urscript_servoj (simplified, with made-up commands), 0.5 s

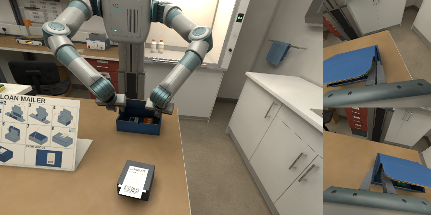R joints 73 3 -107 57 -60 87 -132, 510 23 916, -64 6 -76, 1 100 7, 30. L joints 79 26 -119 68 -63 87 -153, 518 244 904, -64 3 -77, 13 99 -6, 2. Torso joints 877. Base. Camera 1227 206 1388, -85 6 -52, 1 100 9
right: servoj([1.2741, 0.0564, -1.8721, 0.9905, -1.0519, 1.5250, -2.3014])
right: rq_move(196)
left: servoj([1.3710, 0.4570, -2.0715, 1.1938, -1.0952, 1.5208, -2.6718])
left: rq_move(251)
set_torso([0.877])
set_base([0.000, 0.000, 0.0000])

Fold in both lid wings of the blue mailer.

right: servoj([1.4579, 0.2822, -1.9294, 1.5826, -1.2639, 1.2719, -1.9175])
left: servoj([1.3649, 0.4557, -2.0715, 1.1860, -1.0950, 1.5211, -2.6805])
left: rq_move(255)
set_torso([0.880])
